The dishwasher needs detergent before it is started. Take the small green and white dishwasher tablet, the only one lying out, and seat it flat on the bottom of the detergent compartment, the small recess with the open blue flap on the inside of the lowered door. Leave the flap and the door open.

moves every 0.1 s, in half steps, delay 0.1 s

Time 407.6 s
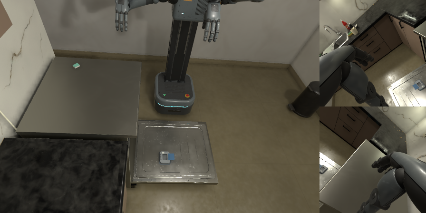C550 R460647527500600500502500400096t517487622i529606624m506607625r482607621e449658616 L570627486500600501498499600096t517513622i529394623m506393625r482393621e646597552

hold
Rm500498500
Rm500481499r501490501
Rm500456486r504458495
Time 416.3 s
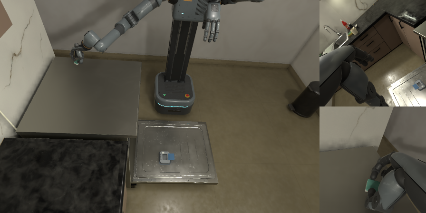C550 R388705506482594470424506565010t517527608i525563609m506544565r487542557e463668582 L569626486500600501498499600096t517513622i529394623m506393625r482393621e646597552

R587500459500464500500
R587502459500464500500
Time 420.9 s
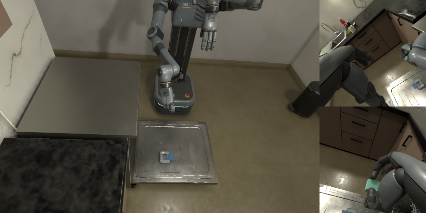C550 R537725436534594501486506401011t518527608i525563609m506545563r486542557e508675548 L569642486500600501498499600096t517513622i529394623m506393625r482393621e646611552

R500546500e502544500 L502546500e502544500
R500542500e500544500 L500544502e502544500
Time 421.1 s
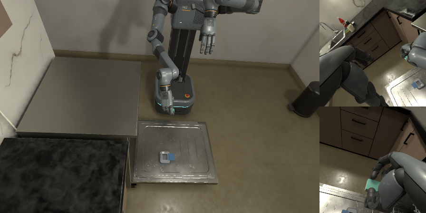C550 R537731435534594501486506401011t518527608i525563609m506545563r486542557e508680548 L570647486500600501498499600096t517513622i529394623m506393625r482393621e647616552

R500544500e500544500 L500544502e500544500
R500542500e500544500 L500542500e500544500
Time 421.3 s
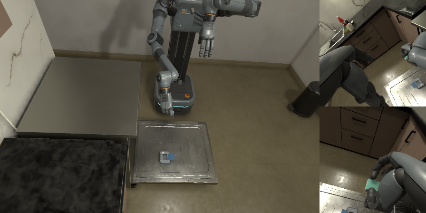C550 R537736435534594501486506401011t518527608i525563609m506545563r487542557e508685548 L570652486500600501498499600096t517513622i529394623m506393625r482393621e647621552

R500540500e500544500 L500542500e500544500
R500542500e498544500 L500542500e500544500
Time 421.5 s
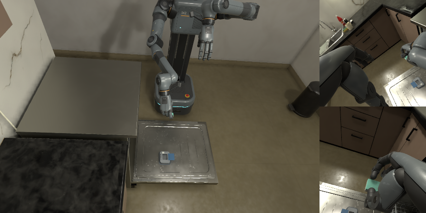C550 R537740435534594501486506401011t518527608i525563609m506545563r486542557e508690548 L570657486500600501498499600096t517513622i529394623m506393625r482393621e647626552

R500544502e498544500 L500542500e500544500
R500542500e500544502 L500544500e500542500
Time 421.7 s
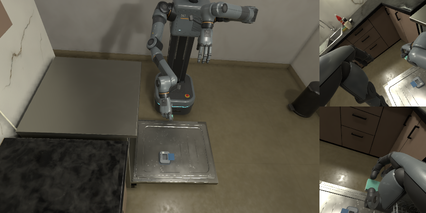C550 R537745436534594501486506401011t518527608i525563609m506545563r486542557e508695548 L570662486500600501498499600096t517513622i529394623m506393625r482393621e646631552

R500544500e502544500 L500546502e502544500
R500542500e500544500 L500542502e500544500
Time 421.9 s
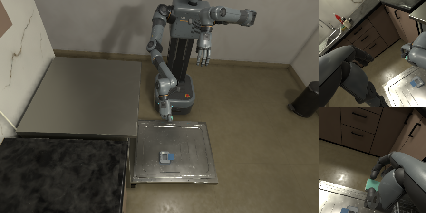C550 R537750435534594501486506401011t518527608i525563609m506545563r486542557e508699548 L570667486500600501498499600096t517513622i529394623m506393625r482393621e647636552

R500542500e498544500 L500542500e500542500
R500544500e500544500 L500544500e500544500
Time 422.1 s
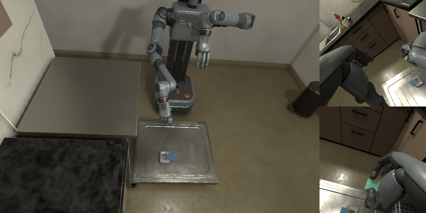C550 R537755435534594501486506401011t518527608i525563609m506545563r487542557e508704548 L570671486500600501498499600096t517513622i529394623m506393625r482393621e647640552

R500542500e500544500 L500542500e500544500
R500542500e500544500 L500542500e500544500
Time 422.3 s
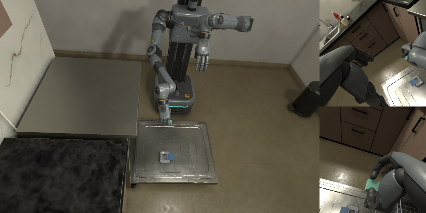C550 R537760435534594501486506401011t518527608i525563609m506545563r487542557e508709548 L570676486500600501498499600096t517513622i529394623m506393625r482393621e647645552

R500544500e500544500 L500544500e500544500
R500546500e500546502 L500546500e502546500
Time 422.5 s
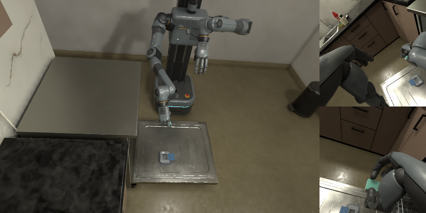C550 R537765435534594501486506401011t518527608i525563609m506545563r486542557e508714548 L570681486500600501498499600096t517513622i529394623m506393625r482393621e646650552

R500542500e498546500 L500542500e500544500
R500544502e498546500 L500542502e500544500
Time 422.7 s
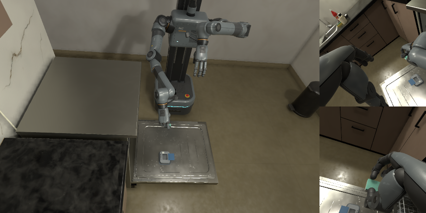C550 R537770435534594501486506401011t518527608i525563609m506545563r486542557e508719548 L570686486500600501498499600096t517513622i529394623m506393625r482393621e646655552

R500544502e500544500 L500544502e500544500
R500544500e500542500 L500546500e502544500
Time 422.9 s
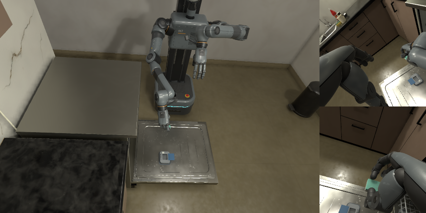C550 R537775436534594501486506401011t518527608i525563609m506545563r486542557e508724548 L570691486500600501498499600096t517513622i529394623m506393625r482393621e647660552

R500542500e500542500 L500544500e500544500
R500542500e500544500 L500542500e500542500
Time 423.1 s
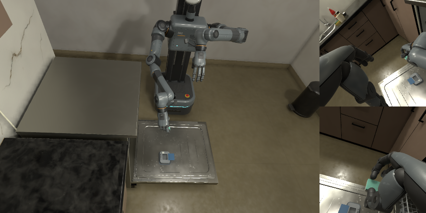C550 R537779436534594501486506401011t518527608i525563609m506545563r487542557e508729548 L570696486500600501498499600096t517513622i529394623m506393625r482393621e647665552

R500542500e500544500 L500542500e500542500
R500544500e500544500 L500544500e500544500
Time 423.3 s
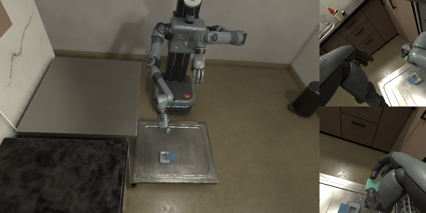C550 R537784436534594501486506401011t518527608i525563609m506545563r486542557e508733548 L570701486500600501498499600096t517513622i529394623m506393625r482393621e646670552

R500544500e500544500 L500544502e500546500
R500544500e500544500 L500544500e500544500
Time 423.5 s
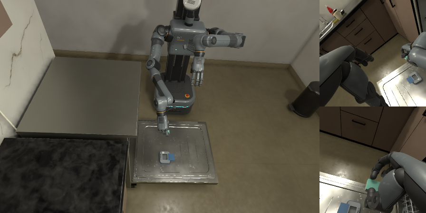C550 R537789435534594501486506401011t518527608i525563609m506545563r486542557e508738548 L570706486500600501498499600096t517513622i529394623m506393625r482393621e647675552

R500540500e500544500 L500542500e500544500
R500542500e500544500 L500542500e500544500
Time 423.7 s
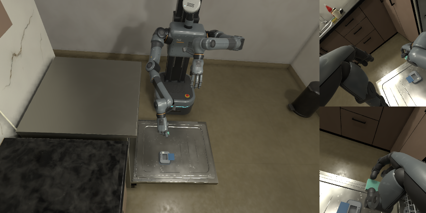C550 R537795435534594501486506401011t518527608i525563609m506545563r486542557e508743548 L570711486500600501498499600096t517513622i529394623m506393625r482393621e647679552

R500544500e500544500 L500544502e500544500
R500544500e500546500 L500544500e500544500
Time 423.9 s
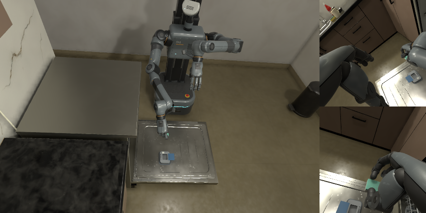C550 R537799435534594501486506401011t518527608i525563609m506545563r486542557e508748548 L570715486500600501498499600096t517513622i529394623m506393625r482393621e647684552

R500542500e498546500 L500542500e500544500
R500538502t500505498e496544501 L500538500e498542500
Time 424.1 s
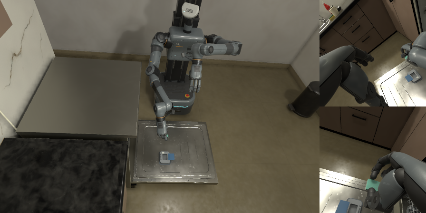C550 R537804435534594501486506401011t518527608i525563609m506545563r486542557e508753548 L570720486500600501498499600096t517513622i529394623m506393625r482393621e646689552

R500530500e496542501 L500530500e498540500
R500524500e498532500 L500524502e498530500
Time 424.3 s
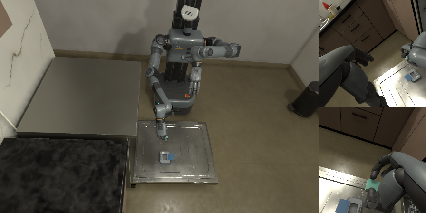C550 R537807435534594501486506401011t518527608i525563609m506545563r486542557e507758548 L570724486500600501498499600096t517513622i529394623m506393625r482393621e646694552

R500518500e498520500 L500518502e500520500
R500512500e500510500 L500512500e500512500
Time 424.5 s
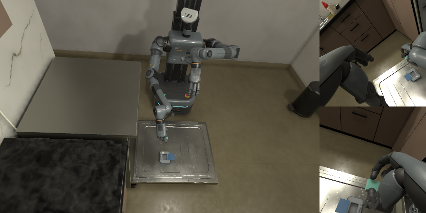C550 R537810435534594501486506401010t517527608i525563609m506545563r486542557e507760548 L570726486500600501498499600096t517513622i529394623m506393625r482393621e646696552

R500506500e500504502
hold
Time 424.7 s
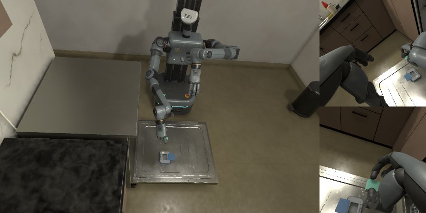C550 R537810435534594501486506401010t517527608i525563609m506545563r487542557e507761548 L570726486500600501498499600096t517513622i529394623m506393625r482393621e646697552

hold
hold
hold
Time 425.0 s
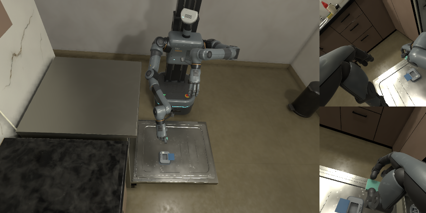C550 R537810435534594501486506401010t517527608i525563609m506545563r487542557e507761548 L570726486500600501498499600096t517513622i529394623m506393625r482393621e646697552

R500504500 L500504502
R500512500e500514500 L500512502e500512500
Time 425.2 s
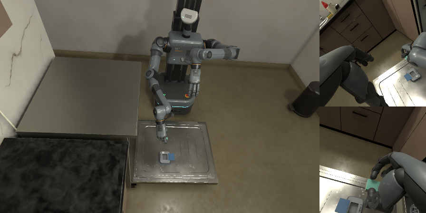C550 R537810435534594501486506401010t517527608i525563609m506545563r487542557e507761548 L570727486500600501498499600096t517513622i529394623m506393625r482393621e646697552

R500522500e498526500 L500524500e500524500
R500532500e498534500 L500532498e500534500
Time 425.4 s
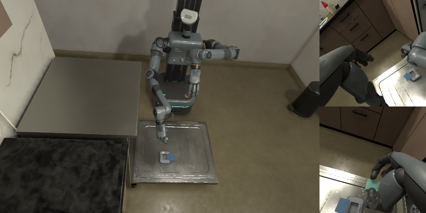C550 R537813436534594501486506401010t517527608i525563609m506545563r486542557e507763548 L570729486500600501498499600096t517513622i529394623m506393625r482393621e646699552

R500538500e500540500 L500538500e500540498
R500546500e502546502 L500548502e502546500
